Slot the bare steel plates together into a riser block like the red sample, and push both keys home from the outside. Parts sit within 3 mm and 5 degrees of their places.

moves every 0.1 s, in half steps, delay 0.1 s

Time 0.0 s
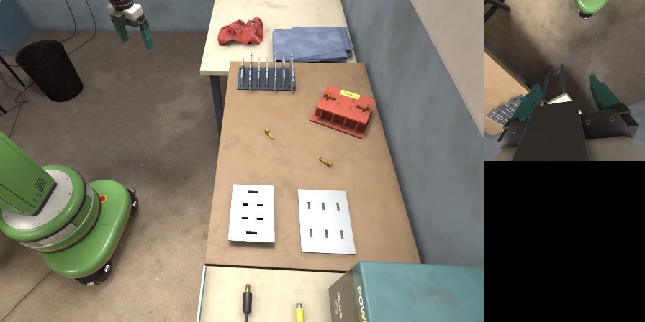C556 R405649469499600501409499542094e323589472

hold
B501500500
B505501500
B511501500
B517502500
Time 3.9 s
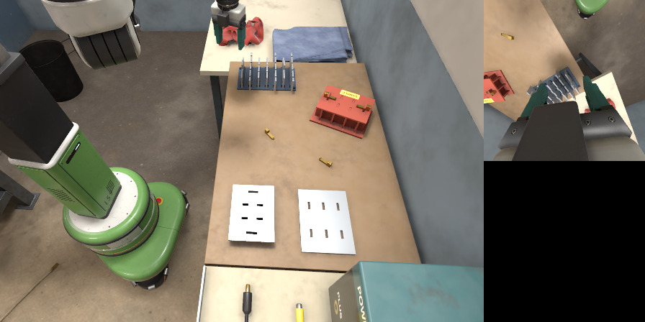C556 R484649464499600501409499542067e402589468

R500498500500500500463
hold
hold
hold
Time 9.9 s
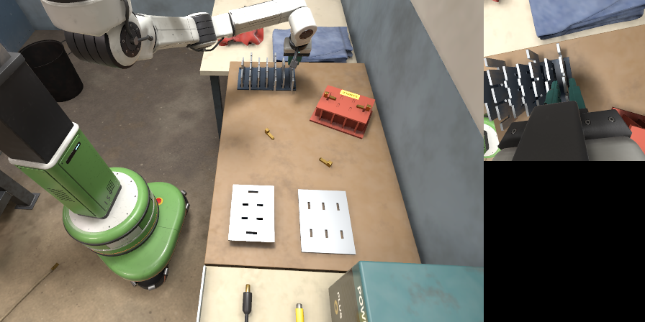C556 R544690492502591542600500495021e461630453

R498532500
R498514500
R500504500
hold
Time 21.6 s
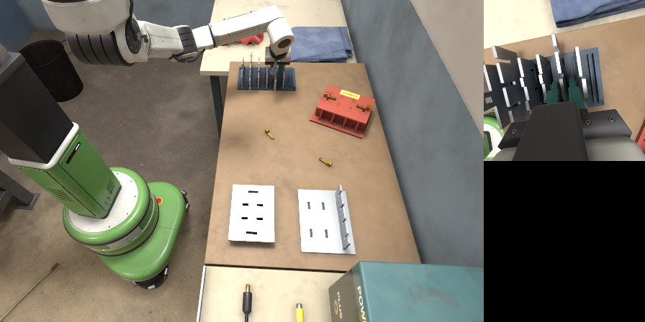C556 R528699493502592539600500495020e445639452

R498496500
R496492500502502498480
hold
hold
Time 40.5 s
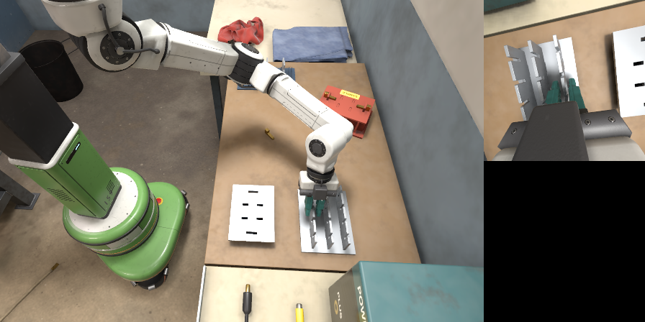C556 R544697333499593463400501505020e495634420

R497400524500486500500e505454538
R492424566500464500500
R489458602500444502500
R486482618500434502500
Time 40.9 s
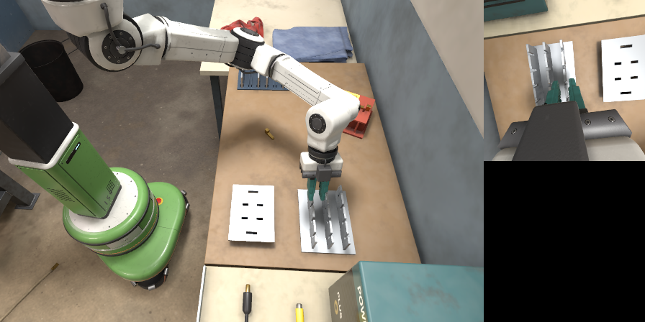C556 R543679339503593464400501493020e495627429

R486494622500432500500e407510579
R486498624500432500500e404508571
R486498624500434500500e404508559
R486498624500434500500e406508547
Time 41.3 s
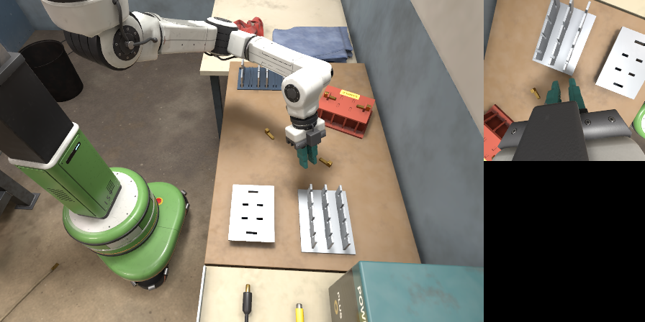C556 R541677365520593469415501447020e475629446

R484498626500432502500e409508539
R484498626500432502500e413508531
R484498626500434500500e417506523
R484498626500434500500
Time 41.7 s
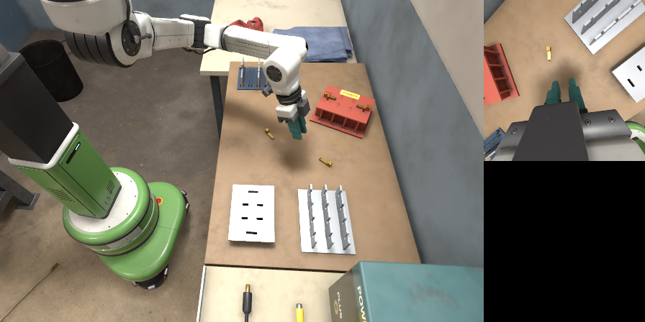C556 R538676391532593481450500413020e456631455

R482498626502432500500
R482498626502432500500
R480498627500432500500
R480498627500432502500e454500505
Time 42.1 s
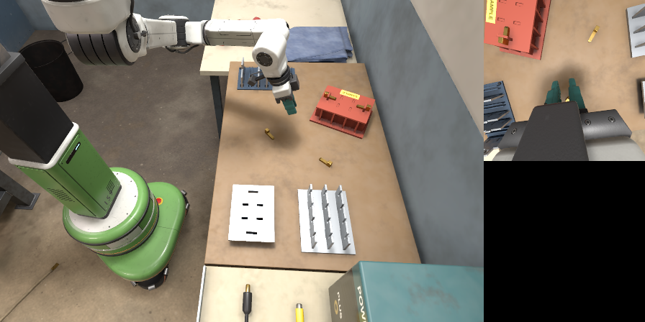C556 R534676418538593499497500400020e440633457

R478498627500434502500e466496505
R478498625502434500500e472496503
R478496625502432500500e480500501
R478496625500432500500e490498502
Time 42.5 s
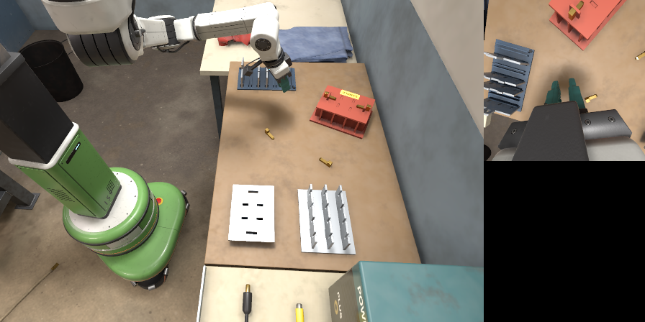C556 R530676444533593516545500410020e432633458

R476498625500432500500e496496504
R474498625502432500500e504492504
R474496623502434500500e512488506
R476496621500434500500e520484509
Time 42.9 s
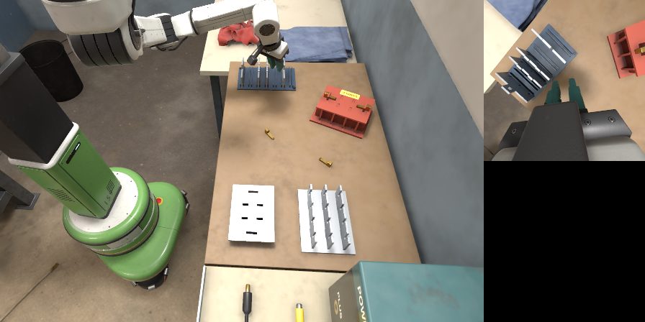C556 R525675471521593530582500443020e431632458

R476510615500436500500
R479544599502444500500
R484576572502458500500
R493588538502478500500
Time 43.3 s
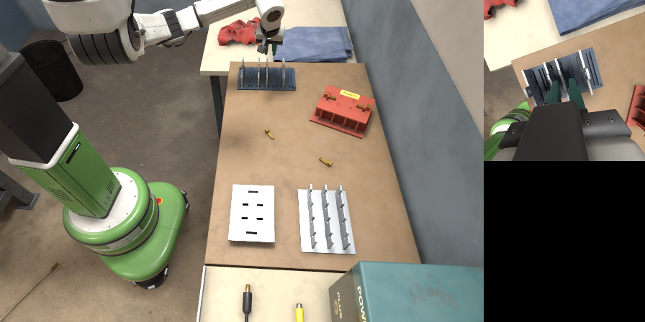C556 R520679495506593536599500485020e435630459

R500582510e511526482
R502562498e504518488
R500540498500502500500
hold
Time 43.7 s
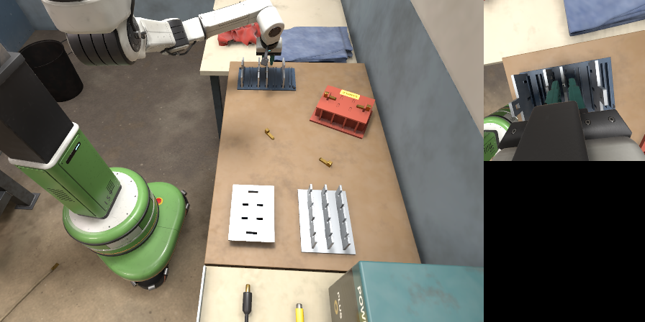C556 R519695500502593537600500495020e438635456

hold
hold
R500500498
hold
hold
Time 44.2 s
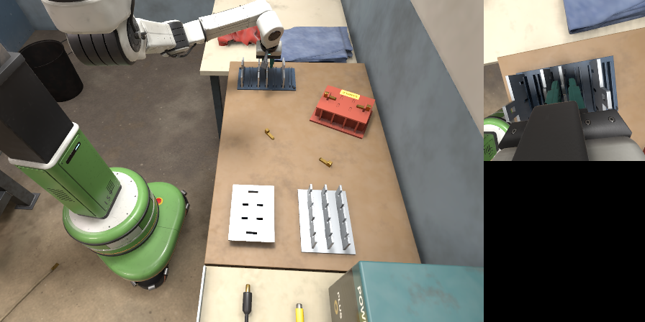C556 R519697500502593537600500495020e438636455

hold
R500500498
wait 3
R498498498
R496496498500498498480
hold
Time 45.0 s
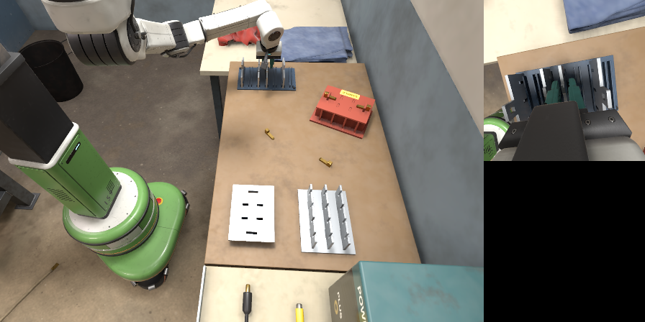C556 R519697500502593537600500495020e438636455

R498498500500500500500
hold
hold
hold
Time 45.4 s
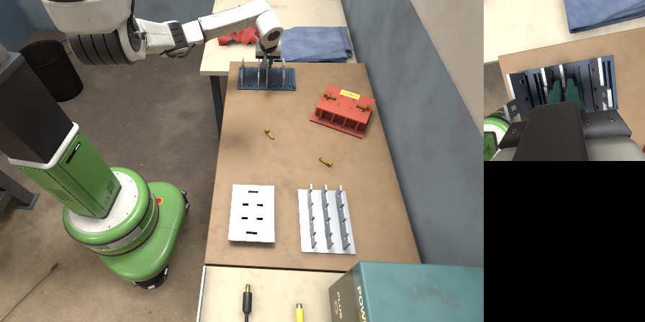C556 R519697499502593537600500495009e438637455

hold
hold
R500496500
R500476500
R502450496
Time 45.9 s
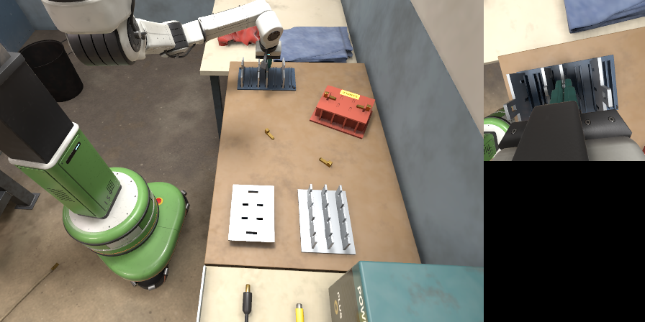C556 R519697499502593537600500495006e438637455

R507422476500506500500
R514410448500514500500e490474516
R523432413500524500500e492486508
R530466385500530500500e500504498
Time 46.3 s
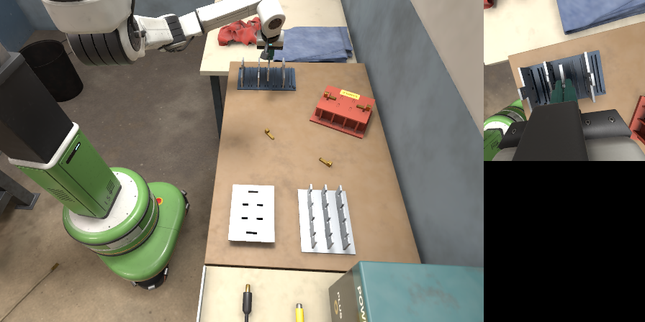C556 R521681492505593537599499488006e436633457

R534490369500534500500e508516490
R534494367500534500500e516516489
R534496367500534500500e524514487
R534498365500534500500e532514487
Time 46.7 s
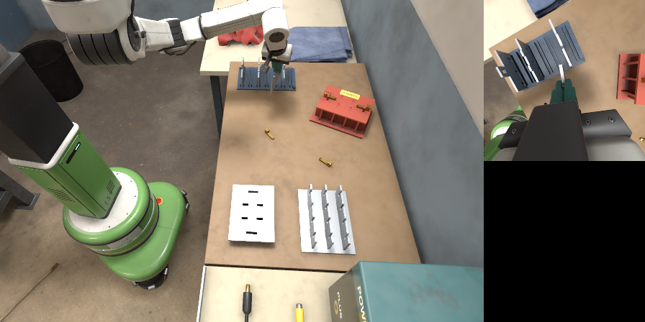C556 R528679465514592535594500465006e437635456

R534498367500536500500e540512487
R532496367498536502500e548510486
R532496367498534502500e555508482
R534496367500534500500e561506478
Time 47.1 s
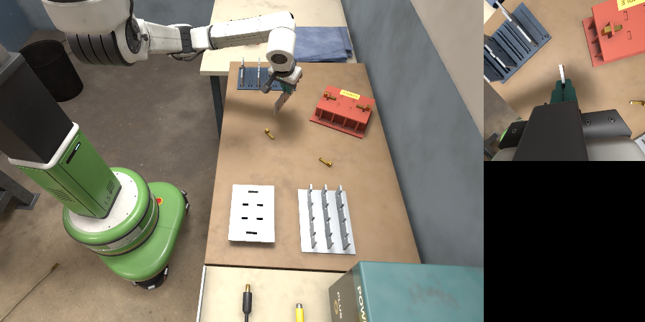C556 R535678437522593531582500442006e445637453

R534498367500536500500e565506474
R532496367500536500500e571504470
R532496367498534500500e575502466
R532496367498534500500e577500460
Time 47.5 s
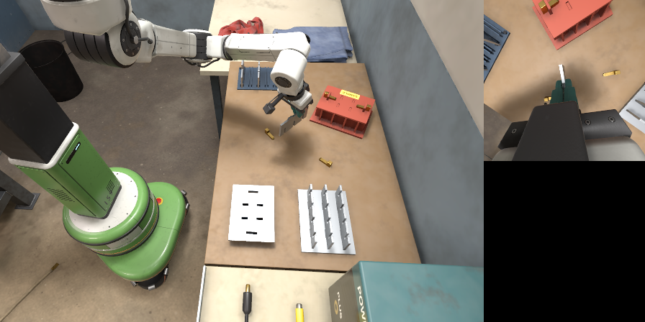C556 R542678409529593525564500423006e459639448

R532496367500534500500e580498452
R532496367500534500500e580496446
R532496367500534500500e580494442
R532496367500536500500e578492438
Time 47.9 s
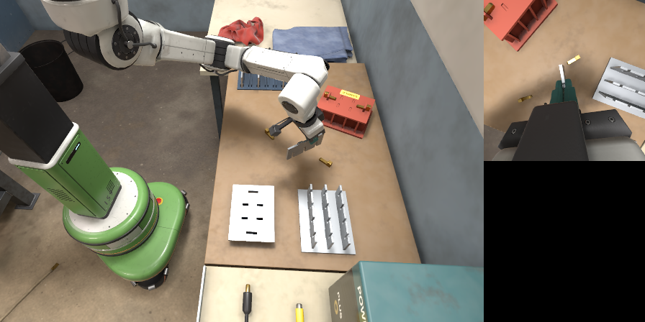C556 R548678381533593517544500410006e476638438

R532496367500536500500e576488432
R530494367498534498500e572486426
R530494367498534498500e566484422
R530496369500534500500e563482418
